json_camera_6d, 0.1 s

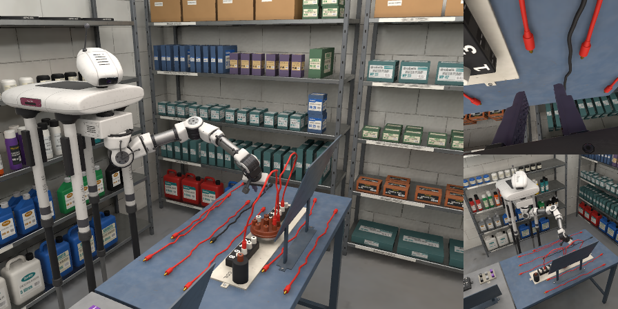R 133 164 1790, 25 56 79, -93 -8 36, 32. Base. Camera 835, -1 -95 -31
{"arm": {"position": [0.133, 0.164, 1.790], "rotation": [-0.263, 0.823, -0.504, -0.931, -0.079, 0.356], "gripper": 0.032}, "base": [0.000, 0.000, 0.000]}

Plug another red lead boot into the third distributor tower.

{"arm": {"position": [0.140, 0.196, 1.806], "rotation": [-0.313, 0.862, -0.398, -0.896, -0.130, 0.424], "gripper": 0.032}, "base": [0.000, 0.000, 0.000]}
